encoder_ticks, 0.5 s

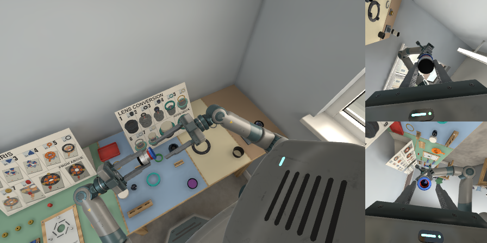R joints 24 34 -33 126 -89 59 133, 450 7 324, 0 96 -29, -99 -4 -14, 67. L joints 4 5 11 106 -68 94 -120, 453 94 309, 0 -97 26, 61 20 77, 50. Torso joints 923. Base. Camera 123 120 1004, 49 -30 -82, -49 -87 3
2320,2440,1672,3477,1040,2714,3562,67,2090,2106,2177,3258,1276,3116,684,50,923,0,0,2048

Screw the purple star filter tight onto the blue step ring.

2412,2504,1509,3593,791,2946,3281,70,2078,2186,2098,3259,1329,3021,1250,39,923,0,0,2048
